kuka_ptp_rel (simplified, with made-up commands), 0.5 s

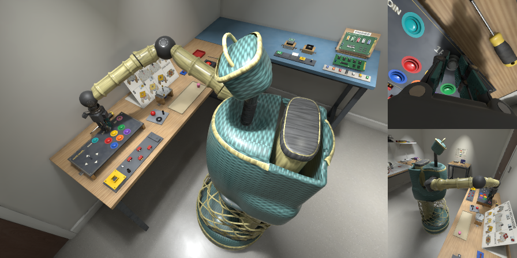R joints 112 14 59 79 117 71 -145, 846 39 71, 0 1 -100, 33 -94 -1, 24. Torso joints 522. Base. Camera 28 513 980, 27 -55 -79, -93 -37 -5

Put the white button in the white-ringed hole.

GRIP(38.7)
